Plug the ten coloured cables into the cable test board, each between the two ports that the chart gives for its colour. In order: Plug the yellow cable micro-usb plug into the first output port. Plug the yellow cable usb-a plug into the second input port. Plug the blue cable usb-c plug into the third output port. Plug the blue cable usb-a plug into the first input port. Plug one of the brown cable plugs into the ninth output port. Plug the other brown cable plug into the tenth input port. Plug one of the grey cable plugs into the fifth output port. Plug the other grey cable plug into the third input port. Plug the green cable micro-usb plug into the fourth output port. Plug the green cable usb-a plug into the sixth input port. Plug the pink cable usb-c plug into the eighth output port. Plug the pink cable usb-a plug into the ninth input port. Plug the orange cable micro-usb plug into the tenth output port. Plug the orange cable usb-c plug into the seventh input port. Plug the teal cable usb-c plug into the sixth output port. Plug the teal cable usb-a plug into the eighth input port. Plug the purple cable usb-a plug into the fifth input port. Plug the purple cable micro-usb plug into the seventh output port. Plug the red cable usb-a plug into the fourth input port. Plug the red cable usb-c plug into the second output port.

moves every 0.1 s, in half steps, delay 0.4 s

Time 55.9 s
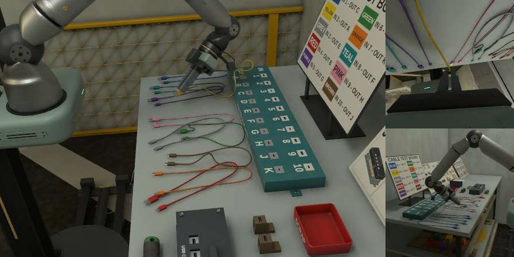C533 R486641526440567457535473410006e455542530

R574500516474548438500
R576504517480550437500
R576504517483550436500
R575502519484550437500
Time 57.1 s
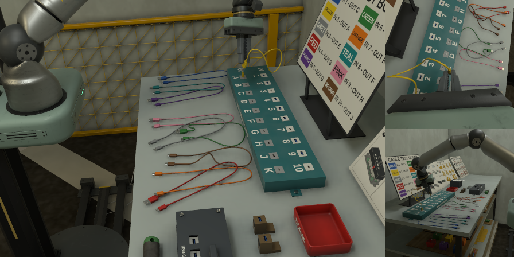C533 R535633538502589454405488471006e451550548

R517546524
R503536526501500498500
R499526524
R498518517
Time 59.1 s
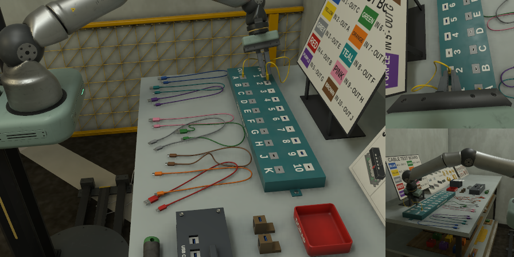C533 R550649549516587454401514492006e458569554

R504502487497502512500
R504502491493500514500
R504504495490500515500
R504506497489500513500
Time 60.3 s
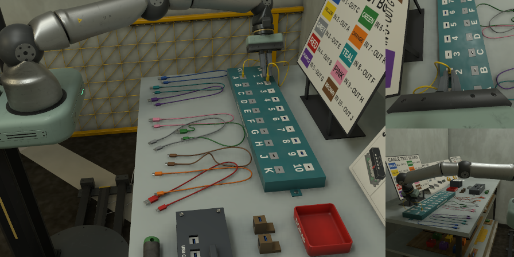C533 R551651549505583444400500492006e465587549

hold
R499516502504500502500
R499520502
R499526502506500501500
R499530502508500502500
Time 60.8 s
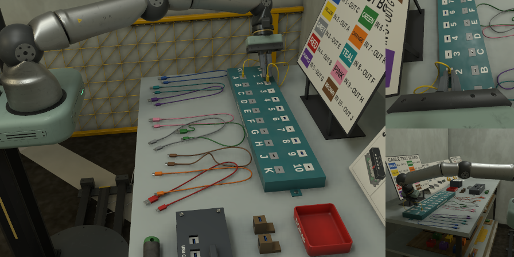C533 R551651549505583444400501492006e465587549

R499534502
R499536502507500504500
R500532500
hold
hold
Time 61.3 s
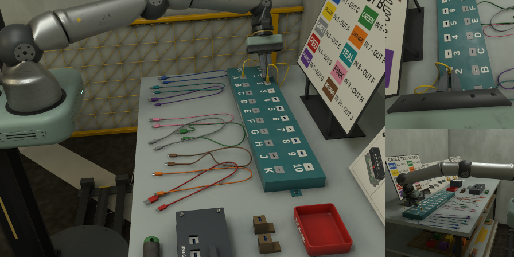C533 R551652549505584446400501492006e465587549

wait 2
R500520500504500502500
R500512500499500502500
R500504500497500501500
R500498500497502501500
R500496500
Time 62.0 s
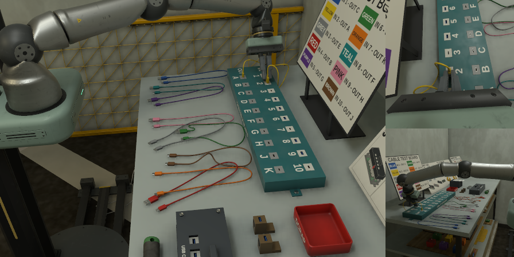C533 R551652549505584446400501492006e465587549

R500496500500500500500
hold
hold
hold
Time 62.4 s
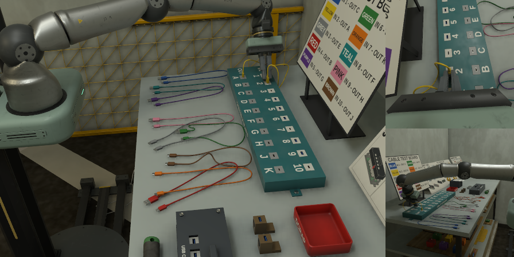C533 R551652549504583444400500492006e465589549

R500498500498500499524
hold
hold
hold
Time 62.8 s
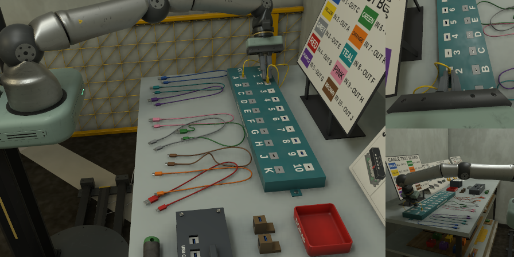C533 R551652549504583445400500492006e465588549

R499494502
R499482506
R499464511
R495450515501498503500
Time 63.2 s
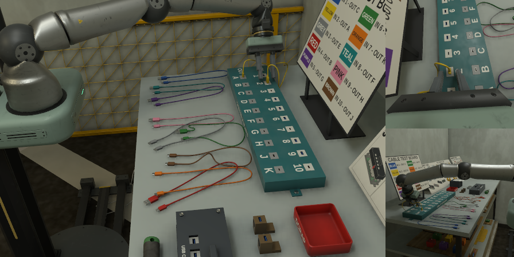C533 R551652549505583444400500492030e465589549

R481440520504494511500
R464438523506486523500
R440442522514474540500
R417444524520464554500
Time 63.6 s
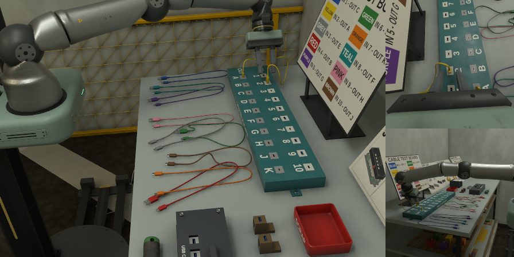C533 R550643552504583445400499491030e465586549

R403452526526458560500
R399466524530454561500
R402488523534452561500
R406508523538452559500
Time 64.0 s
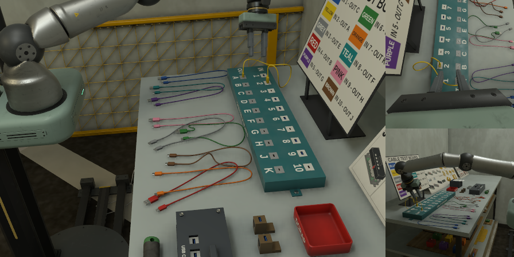C533 R535630557487588454410470468030e460571550

R410526520542450556500
R410536520546450552500
R412540521550454549500
R413542522550456547500
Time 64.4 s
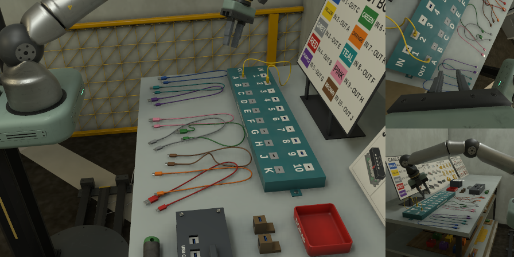C533 R517628561465587466442452434030e456556547

R416550521549464542500
R419558520542474536500
R427562518533484532500
R437560516527492527500
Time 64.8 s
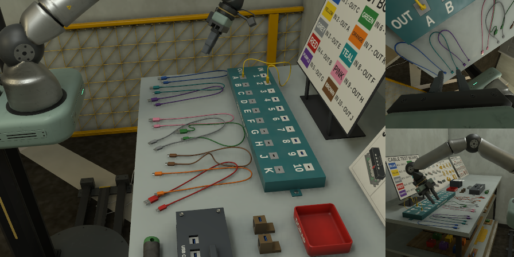C533 R495638566441579481493472404030e457551542

R454546511519496520500
R470530507512498512500
R487514505
R496504500
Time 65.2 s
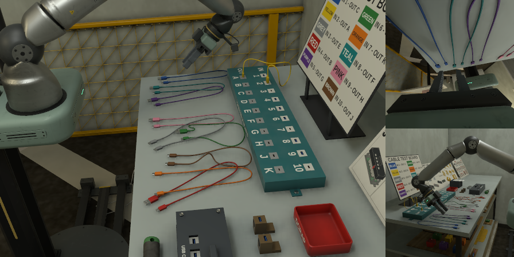C533 R481649570427568491507494400030e461556538

hold
hold
hold
R489506499499496502493
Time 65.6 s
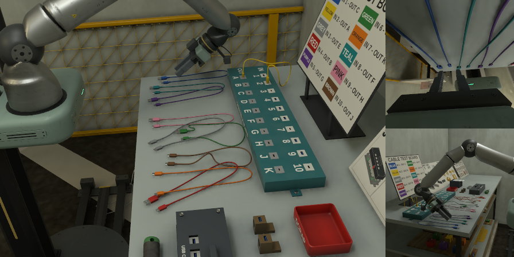C533 R477653571424564494509500400030e462558538

R477512497499490506500
R463518498499486511500
R457522497498482513500
R468524498498486508500
R483524498498492504500
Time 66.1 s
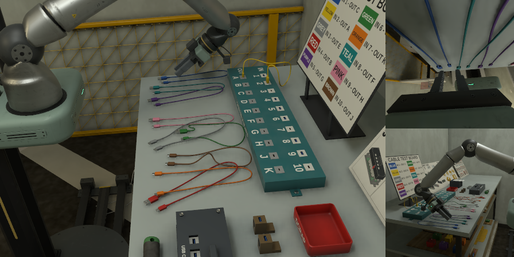C533 R474655571423563491512500401023e462559539

R495516497
R498510499
hold
hold
